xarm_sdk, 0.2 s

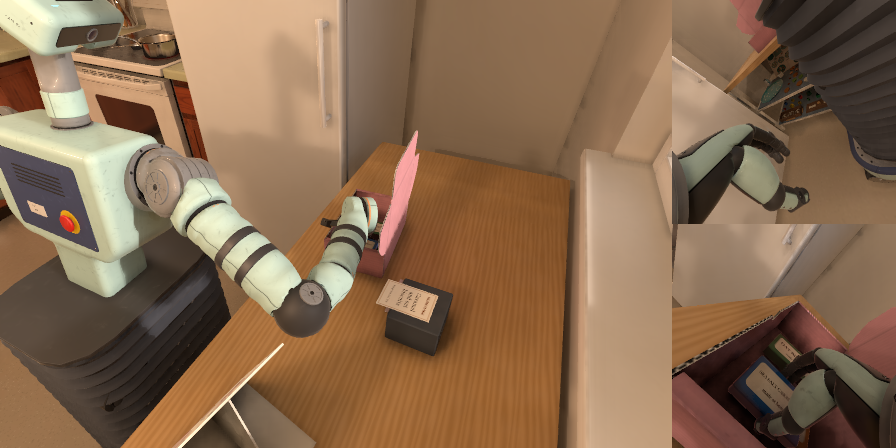R 367 -459 813, 0 7 -100, 100 6 0, 50, tips 14 5 105, 18 68 105, 3 68 105. L 179 311 740, -1 0 -100, -64 76 0, 44, tips 13 -11 104, 18 -68 105, 4 -67 105. Base. Camera -335 -736 1497, 69 35 -63, 43 -90 -2
right.set_servo_cartesian([367.0, -458.5, 813.1, 180.0, -4.1, 93.6])
right.set_gripper_position(528)
right.move_thumb(13.8, 5.3, 104.8)
right.move_index(17.5, 67.9, 105.1)
right.move_middle(3.3, 68.1, 105.4)
left.set_servo_cartesian([178.7, 311.2, 739.7, 179.7, -0.2, -139.9])
left.set_gripper_position(464)
left.move_thumb(12.6, -10.8, 104.3)
left.move_index(17.8, -67.6, 105.4)
left.move_middle(3.9, -67.3, 105.1)
base.move(0.0, 0.0, 0.0)

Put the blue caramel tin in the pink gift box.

right.set_servo_cartesian([367.3, -458.5, 812.6, 179.9, -4.1, 93.6])
right.set_gripper_position(567)
right.move_thumb(13.7, 3.1, 104.7)
right.move_index(17.7, 70.5, 105.3)
right.move_middle(3.3, 70.6, 105.6)
left.set_servo_cartesian([179.0, 311.6, 739.7, 179.7, -0.3, -139.9])
left.set_gripper_position(462)
left.move_thumb(12.6, -10.7, 104.3)
left.move_index(17.8, -68.0, 105.4)
left.move_middle(3.9, -66.5, 105.0)
